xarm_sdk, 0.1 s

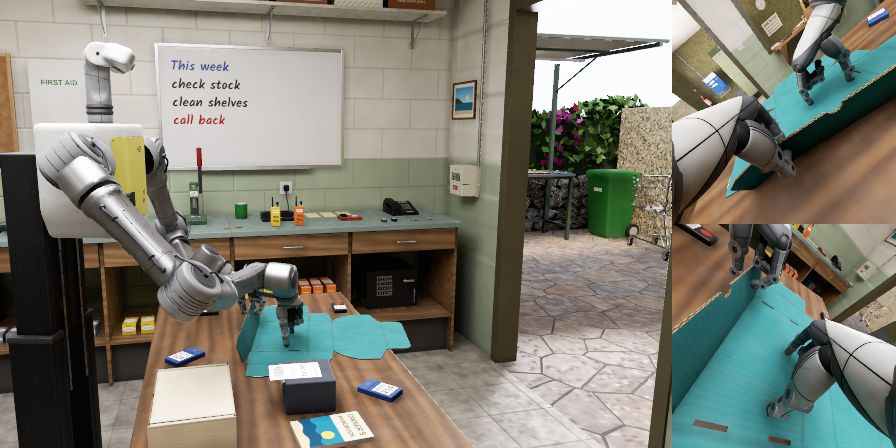R 518 102 18, 3 0 -100, 11 99 1, 56, tips 11 2 134, 16 101 135, 7 47 80, -11 44 71. L 404 226 40, 24 1 -97, -97 -5 -24, 0, tips 18 -38 122, 21 -51 122, 7 -49 68, -11 -47 60. Base. Camera 690 -1428 619, -2 98 -17, 100 2 0
right.set_servo_cartesian([517.9, 101.8, 17.8, 179.6, 1.9, 173.6])
right.set_gripper_position(457)
right.move_thumb(10.6, 2.0, 134.1)
right.move_index(16.2, 100.8, 135.2)
right.move_middle(6.6, 47.2, 80.0)
right.move_ring(-11.2, 43.6, 71.1)
left.set_servo_cartesian([403.5, 226.1, 40.0, -166.0, -0.3, -87.0])
left.set_gripper_position(0)
left.move_thumb(17.6, -37.7, 122.1)
left.move_index(20.5, -51.2, 121.8)
left.move_middle(6.9, -48.6, 68.0)
left.move_ring(-10.9, -47.1, 60.1)
base.move(0.0, 0.0, 0.0)

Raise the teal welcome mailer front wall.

right.set_servo_cartesian([512.6, 106.6, 12.0, 179.8, 1.8, 172.1])
right.set_gripper_position(448)
right.move_thumb(10.6, 2.0, 133.1)
right.move_index(16.1, 101.3, 135.3)
right.move_middle(6.6, 47.2, 80.2)
right.move_ring(-11.2, 43.6, 71.2)
left.set_servo_cartesian([402.2, 234.9, 39.1, -166.1, -0.3, -87.9])
left.move_thumb(19.5, -63.7, 110.1)
left.move_index(25.7, -30.1, 105.3)
left.move_middle(6.8, -48.4, 68.0)
left.move_ring(-10.9, -47.2, 60.1)
